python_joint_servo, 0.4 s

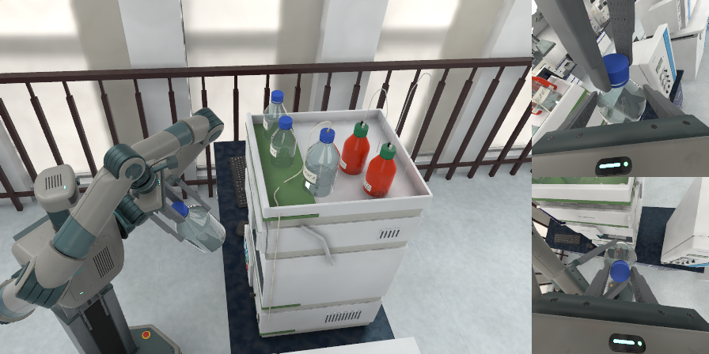R joints 138 -3 -63 55 -57 105 -143, 431 164 1764, 9 42 -90, 72 -65 -23, 47. L joints 154 41 -85 128 -85 101 62, 447 197 1691, 87 12 -47, -10 -90 -43, 105. Torso joints 929. Camera 1038 -315 2625, -40 59 -70, 80 60 5
right.servo_j([2.400, -0.054, -1.104, 0.958, -0.992, 1.828, -2.501])
right.gripper.move(0.047)
left.servo_j([2.693, 0.715, -1.482, 2.227, -1.481, 1.769, 1.074])
left.gripper.move(0.105)
torso.move(0.929)

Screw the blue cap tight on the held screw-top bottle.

right.servo_j([2.400, -0.055, -1.104, 0.953, -0.989, 1.828, -2.491])
right.gripper.move(0.028)
left.servo_j([2.695, 0.714, -1.482, 2.227, -1.482, 1.771, 1.072])
left.gripper.move(0.095)
